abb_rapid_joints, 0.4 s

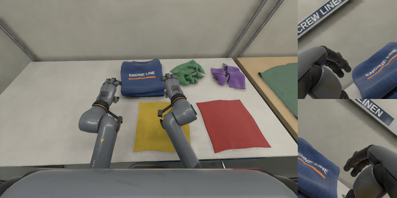R joints -17 6 -32 126 -34 -34 30, 518 -87 951, 66 11 -75, 74 12 66, 57, tips 17 10 123, 27 84 124, 6 83 124, -16 84 121. L joints -29 0 -24 136 -15 -30 5, 489 161 951, 67 -9 -74, -74 8 -67, 58, tips 17 -9 123, 27 -84 124, 6 -84 124, -16 -84 121. Torso joints 657. Base. Head 0 55. Camera 122 0 1401, 57 0 -82, 0 -100 0
T_ROB_R: MoveAbsJ [-17.0,5.8,-32.4,125.8,-34.3,-34.4,29.6], vmax, fine, tool0;
T_ROB_R: g_MoveTo 57.3;
T_ROB_R: Set_thumb [17.0,9.8,123.4];
T_ROB_R: Set_index [26.9,83.9,124.3];
T_ROB_R: Set_middle [5.6,83.4,124.4];
T_ROB_R: Set_ring [-15.9,83.7,121.2];
T_ROB_L: MoveAbsJ [-29.2,-0.5,-23.8,136.0,-14.5,-30.2,5.0], vmax, fine, tool0;
T_ROB_L: g_MoveTo 57.6;
T_ROB_L: Set_thumb [16.8,-9.4,123.4];
T_ROB_L: Set_index [26.9,-83.5,124.5];
T_ROB_L: Set_middle [5.6,-83.5,124.2];
T_ROB_L: Set_ring [-15.9,-84.0,120.8];
Set_torso [657.2];
Set_base [0.0,0.0,0.0];
Set_head [0.0,55.0];

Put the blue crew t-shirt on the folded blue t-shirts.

T_ROB_R: MoveAbsJ [-14.5,11.7,-33.6,123.1,-40.3,-33.5,41.4], vmax, fine, tool0;
T_ROB_R: Set_thumb [16.9,9.5,123.3];
T_ROB_R: Set_index [27.4,83.8,124.0];
T_ROB_R: Set_middle [5.6,83.2,124.3];
T_ROB_R: Set_ring [-16.2,83.9,121.2];
T_ROB_L: MoveAbsJ [-28.7,-0.1,-24.2,133.4,-17.1,-27.7,7.9], vmax, fine, tool0;
T_ROB_L: g_MoveTo 57.5;
T_ROB_L: Set_thumb [16.7,-9.1,123.0];
T_ROB_L: Set_index [27.3,-83.5,124.4];
T_ROB_L: Set_middle [5.6,-83.4,124.2];
T_ROB_L: Set_ring [-16.4,-84.2,121.1];
Set_base [-0.2,0.0,0.0];
